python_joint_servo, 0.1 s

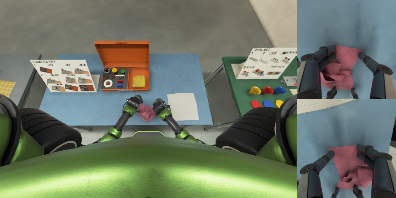R joints -34 -16 96 -27 -54 -129, 351 -79 20, -7 1 -100, -99 10 7, 55, tips 0 -39 145, 12 33 146, -12 33 147. L joints -26 -14 94 -12 -45 -160, 383 87 19, -6 1 -100, 98 -20 -6, 54, tips 0 38 145, 12 -33 146, -12 -33 147. Torso joints 823. Base. Head 0 69. Camera 86 0 953, 36 0 -93, 0 -100 0
right.servo_j([-0.593, -0.283, 1.677, -0.475, -0.943, -2.254])
right.gripper.move(0.055)
right.move_thumb(0.000, -0.039, 0.145)
right.move_index(0.012, 0.033, 0.146)
right.move_middle(-0.012, 0.033, 0.147)
left.servo_j([-0.459, -0.248, 1.644, -0.211, -0.783, -2.786])
left.gripper.move(0.054)
left.move_thumb(0.000, 0.038, 0.145)
left.move_index(0.012, -0.033, 0.146)
left.move_middle(-0.012, -0.033, 0.147)
torso.move(0.823)
base.move(0.000, 0.000, 0.000)
head.move(0.000, 1.199)

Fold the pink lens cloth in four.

right.servo_j([-0.620, -0.297, 1.675, -0.522, -0.930, -2.201])
right.gripper.move(0.061)
right.move_thumb(0.000, -0.044, 0.145)
right.move_index(0.012, 0.034, 0.146)
right.move_middle(-0.012, 0.034, 0.147)
left.servo_j([-0.464, -0.264, 1.647, -0.229, -0.745, -2.764])
left.gripper.move(0.058)
left.move_thumb(0.000, 0.041, 0.145)
left.move_index(0.012, -0.034, 0.147)
left.move_middle(-0.012, -0.034, 0.147)
head.move(0.000, 1.197)
